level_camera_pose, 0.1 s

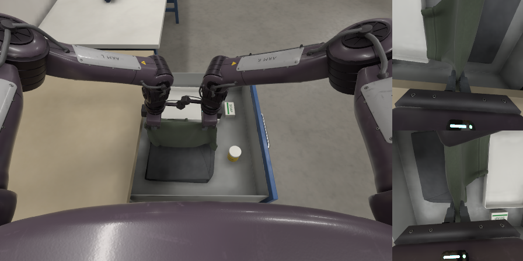R 34 639 384, -11 99 0, -2 0 100, 9. L -167 639 386, -22 98 0, 1 0 -100, 8. Base. Head 0 60. Camera 831, 0 87 49, 100 0 0
R509660346489599500498500600009 L458660346478598500501500400008 B500500500 E500500

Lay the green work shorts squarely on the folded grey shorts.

R509662343488599500498500600006 L458662344476597500501500400006 E499500
